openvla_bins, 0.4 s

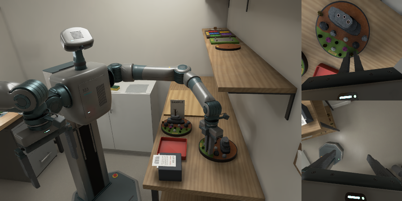R -303 217 641, 6 89 44, -55 40 -73, 128. L 314 271 1077, 6 90 44, 43 37 -82, 15. Base. Camera 780, -6 -90 -44

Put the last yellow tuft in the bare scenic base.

128 128 128 128 128 128 255 129 133 130 128 128 128 25 128 128 128
